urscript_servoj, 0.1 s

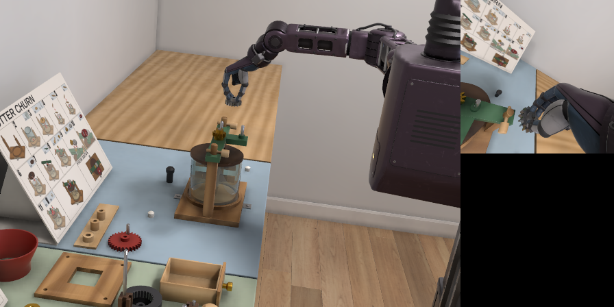R joints 71 83 -74 87 74 -53 23, 491 -499 256, 0 -1 -100, 96 -26 0, 13, tips 14 26 105, 20 52 106, 6 51 105, -8 35 48, -18 34 44. Torso joints 811. Base. Camera 157 967 710, 20 -90 -38, -96 -26 10
servoj([1.2372, 1.4558, -1.2832, 1.5121, 1.2864, -0.9185, 0.4061])
rq_move(215)
set_thumb([0.014, 0.026, 0.105])
set_index([0.020, 0.052, 0.106])
set_middle([0.006, 0.051, 0.105])
set_ring([-0.008, 0.035, 0.048])
set_little([-0.018, 0.034, 0.044])
set_torso([0.811])
set_base([0.000, 0.000, 0.0000])

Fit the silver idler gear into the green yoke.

servoj([1.2367, 1.4773, -1.2631, 1.6414, 1.3168, -0.9315, 0.3726])
rq_move(253)
set_thumb([0.015, 0.041, 0.100])
set_index([0.018, 0.044, 0.103])
set_middle([0.005, 0.045, 0.102])
set_ring([-0.008, 0.035, 0.047])
set_base([0.000, 0.000, -0.0001])
